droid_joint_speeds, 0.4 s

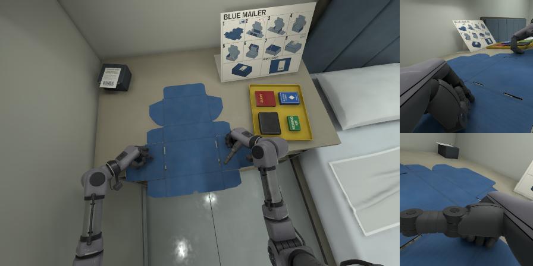R joints -7 3 114 35 -72 -13, 427 -169 808, -5 37 -93, 93 35 9, 39, tips 107 -15 71, 20 38 111, 5 40 111, -10 40 105, -27 40 99. L joints -9 19 108 72 -59 -31, 419 178 811, 2 -58 -81, -81 46 -35, 0, tips 21 -44 80, 20 -47 124, 5 -44 74, -11 -40 66, -27 -37 60. Torso joints 467. Base. Head -9 69. Camera 215 -9 1554, 36 -5 -93, -15 -99 0

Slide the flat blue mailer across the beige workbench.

[0.18, -0.02, 0.04, -0.06, -0.18, 0.14, 0.58, 0.000, 0.000, 0.000, 0.000, 0.000, 0.000, 0.000, -0.007, -0.008, 0.000, -0.016, -0.006, 0.002, -0.005, -0.007, -0.11, 0.04, 0.26, -0.07, 0.00, 0.18, 1.00, 0.000, 0.000, 0.000, 0.000, 0.001, -0.003, 0.000, 0.000, 0.000, 0.000, 0.000, 0.000, 0.000, 0.000, 0.000, 0.001, 0.000, 0.000, 0.000, 0.00, 0.00]
